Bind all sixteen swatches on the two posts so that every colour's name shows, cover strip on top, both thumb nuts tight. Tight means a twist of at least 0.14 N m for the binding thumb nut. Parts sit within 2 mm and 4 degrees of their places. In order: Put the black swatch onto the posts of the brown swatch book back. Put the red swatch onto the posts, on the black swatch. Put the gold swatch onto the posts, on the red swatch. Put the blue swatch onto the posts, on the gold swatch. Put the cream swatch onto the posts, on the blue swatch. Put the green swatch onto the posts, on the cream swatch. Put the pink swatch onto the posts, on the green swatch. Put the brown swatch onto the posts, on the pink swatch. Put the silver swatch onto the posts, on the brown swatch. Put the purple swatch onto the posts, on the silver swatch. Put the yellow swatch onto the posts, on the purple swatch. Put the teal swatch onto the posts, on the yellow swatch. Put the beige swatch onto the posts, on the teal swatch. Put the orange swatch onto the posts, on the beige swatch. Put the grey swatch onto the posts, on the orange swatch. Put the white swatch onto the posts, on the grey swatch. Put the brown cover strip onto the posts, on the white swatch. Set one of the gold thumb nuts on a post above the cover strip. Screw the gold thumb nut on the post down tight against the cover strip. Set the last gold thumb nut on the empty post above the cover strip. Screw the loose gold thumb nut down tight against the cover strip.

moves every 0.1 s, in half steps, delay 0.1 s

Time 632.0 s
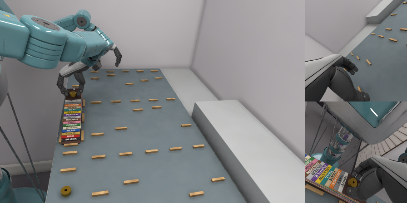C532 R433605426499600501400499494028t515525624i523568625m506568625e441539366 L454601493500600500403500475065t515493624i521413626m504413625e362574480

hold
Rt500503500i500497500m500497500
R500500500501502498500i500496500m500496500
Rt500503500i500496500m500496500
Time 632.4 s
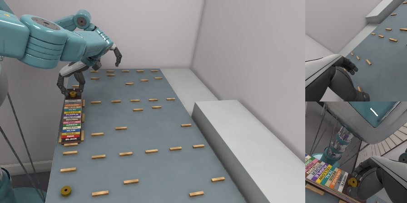C532 R433605426500600500400500495025t515526624i523567625m506567625e441539366 L454601493500600500403500475065t515493624i521413626m504413625e362574479

R503500499500504500500t500503500i500497500m500497500
R500500500499512502500
R500500500500522500500t500499500i500499500m499500500
R500500500500542500500t500503499i500498499m500499499
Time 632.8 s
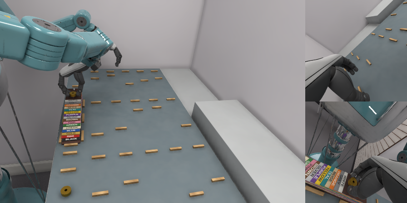C532 R433605426500600500400500501020t515528624i524564625m506563625e442539364 L454601493500600500403500475065t515493624i521413626m504413625e362574479

R501502498500564500500t501508498i500497499m500497499e540510430
R501502498500584500500i499496499
R499500497502598501500t502508498m500497499
R499500497502596501500i499495499m500496499
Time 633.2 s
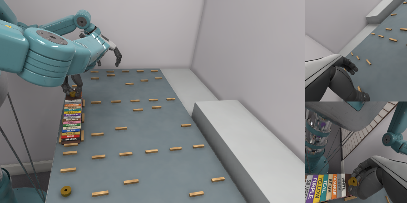C532 R433605426501600499414502550017t514530623i524563625m506562624e449541351 L454601493500600499403500475065t515493624i521413626m504413625e362574480

R499500497502588501500
R496502499502586501500e506512446
R494500498502586501500t503508499e483552450
R494500498502588501500e466574461
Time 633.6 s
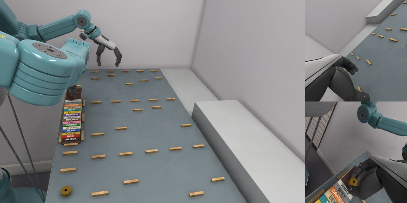C532 R433605426501600499463501593017t514530623i523562625m506561625e454542336 L454601493500600499403500475065t515493624i521413626m504413625e362574480

R498502499502596501500
R499502502501604498500
R499502502501608498500
R497502501501608498500t504507498i500496499m500497499
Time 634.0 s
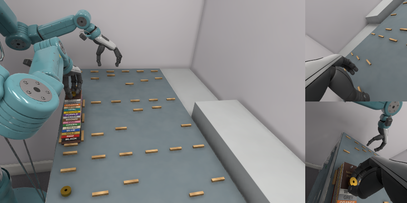C532 R433605426501600499533500594017t514530624i523562625m506561625e445557331 L454601493500600500403500475065t515493624i521413626m504413625e362574479

R497502503501606498500t504506498i500497499m500498499e431548561
R497502503501606498500e447522576
R497500503501606498500e447510585
R496500505500602500500t504508499i499496499m500497499e451498586
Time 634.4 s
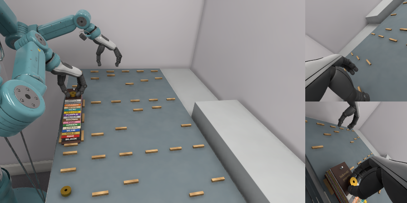C532 R433605426500600500590500544017t514530624i524563625m506562625e432567342 L454601493500600500403500475065t515493624i521413626m504413625e362574480

R496500505498582499500t504508498
R496500505498560499500t504508498m500496498e476484555
R493500506500548500500e524444554
R496500505500546500500e549412560
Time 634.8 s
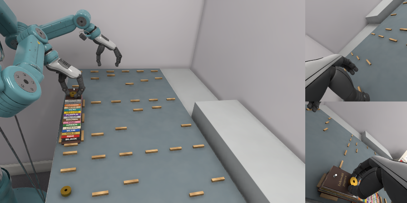C532 R433606426500600500599500489017t514531623i524563625m506562625e424566357 L454601493500600500403500475065t515493624i521413626m504413625e362574480

R499498504498534499500i499494498e534432545
R499498504498516499500
hold
hold
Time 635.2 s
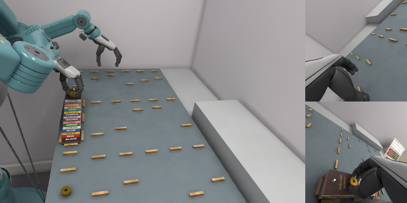C532 R433605426501600500595499470017t514531623i524563625m507562624e431554365 L454601493500600500403500475065t515493624i521413626m504413625e362574480

R500500500500500500500
hold
hold
hold
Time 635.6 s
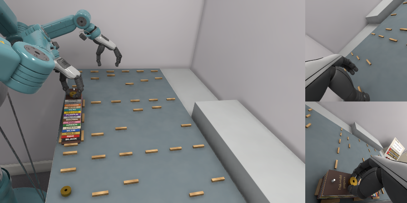C532 R433605425501600500595499469017t515531624i524563625m507562624e431554364 L454601493500600500403500475065t515493624i521413626m504413625e362574480

hold
R500500500500500500500
hold
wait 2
R499500504500494500500t502504499i500497499m500498499
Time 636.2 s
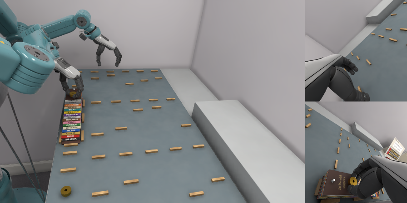C532 R433605425501600500595499470017t515530624i524563625m507561624e431554364 L454601493500600500403500475065t515493624i521413626m504413625e362574480

R498500506498486499500t500501500i500499500m500499500
R498498506498466499500t500499500i500501500m500501500e510508480
R499500504499444502500t500498500i500501500m500501500e515524456
R499500502499418502500t500497500i500502500m500502500e521534431
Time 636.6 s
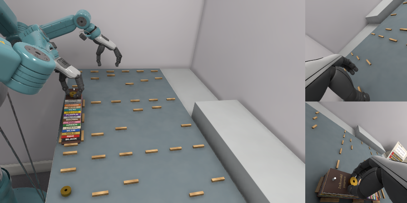C532 R433605426501600499598499482019t515530624i524565625m507563625e432555363 L454601493500600500403500475065t515493624i521413626m504413625e362574480

R499500502500400500500t500497500i500502500m500502500e527530414
R500500500500394500500t500499500m500501499e541508411
R500500500500392500500
R501500498500392500500
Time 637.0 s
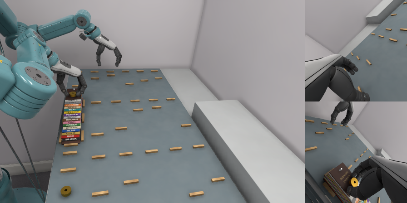C532 R432605426501600499588500548024t515527624i524567625m506566625e439559347 L454601493500600500403500475065t515493624i521413626m504413625e362574480

R501500496499392502500e562440441
R501502496499390502500
R501502498499394502500
R503500499499410502500
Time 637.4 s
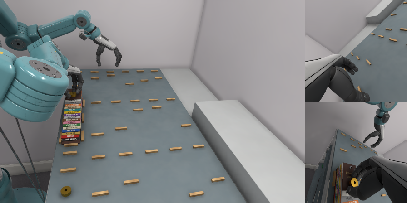C532 R432606426502600499526500597024t515527624i524567625m506566624e451548334 L454601493500600500403500475065t515493624i521413626m504413625e362574480

R504498500499424502500
R504500501499432502500
R506500502499434502500
R504500501497432501500t500499500i500501500m500502501e486518525
